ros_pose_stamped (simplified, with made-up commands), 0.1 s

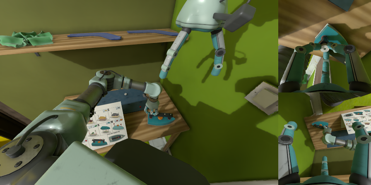R 383 25 587, 0 0 -100, 0 100 0, 142, tips 0 -82 147, 71 41 147, -71 41 147. L 504 122 114, 0 0 -100, 100 4 0, 18, tips 0 17 146, 11 -12 145, -18 -5 146. Base. Camera 101 37 718, 65 30 -70, 42 -91 0
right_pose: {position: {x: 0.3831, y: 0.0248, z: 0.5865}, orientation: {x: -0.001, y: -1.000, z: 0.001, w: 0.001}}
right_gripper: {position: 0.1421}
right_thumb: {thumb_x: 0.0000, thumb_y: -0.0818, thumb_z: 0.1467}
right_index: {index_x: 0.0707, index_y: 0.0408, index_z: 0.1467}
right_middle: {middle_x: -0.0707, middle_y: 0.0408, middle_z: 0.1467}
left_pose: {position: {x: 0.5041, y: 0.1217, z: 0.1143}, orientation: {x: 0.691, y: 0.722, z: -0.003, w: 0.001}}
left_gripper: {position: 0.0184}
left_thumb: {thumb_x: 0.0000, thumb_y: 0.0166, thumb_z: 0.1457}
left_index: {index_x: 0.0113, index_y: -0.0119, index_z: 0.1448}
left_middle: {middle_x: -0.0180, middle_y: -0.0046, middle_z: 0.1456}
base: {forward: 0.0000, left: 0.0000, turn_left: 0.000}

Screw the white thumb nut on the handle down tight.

right_pose: {position: {x: 0.3829, y: 0.0246, z: 0.5865}, orientation: {x: -0.001, y: -1.000, z: 0.000, w: 0.001}}
left_pose: {position: {x: 0.5038, y: 0.1207, z: 0.1157}, orientation: {x: 0.700, y: 0.714, z: -0.003, w: 0.001}}
left_gripper: {position: 0.0033}
left_thumb: {thumb_x: 0.0000, thumb_y: 0.0001, thumb_z: 0.1369}
left_index: {index_x: -0.0007, index_y: 0.0072, index_z: 0.1339}
left_middle: {middle_x: 0.0080, middle_y: -0.0016, middle_z: 0.1326}
base: {forward: 0.0000, left: -0.0001, turn_left: 0.000}
